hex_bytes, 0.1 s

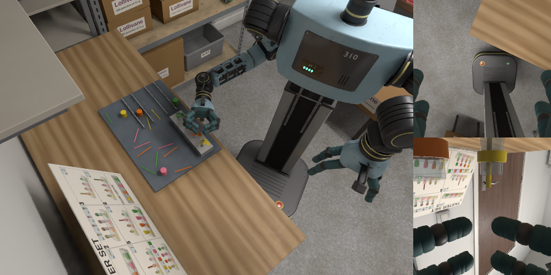R 12 837 537, -6 5 -100, 100 2 -5, 15, tips 19 -16 109, 19 15 109, -19 15 109, -19 -16 109. L 334 594 270, 0 100 0, -88 0 48, 112, tips 19 66 131, 19 -66 131, -19 -66 131, -19 66 131. Base. Camera 965, 3 85 53, 100 -4 0

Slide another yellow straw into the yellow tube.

8107507D27C8988776DD78008008008008008008008008008008008008007FC800800800800000800800800800800800800800800800800800800800800
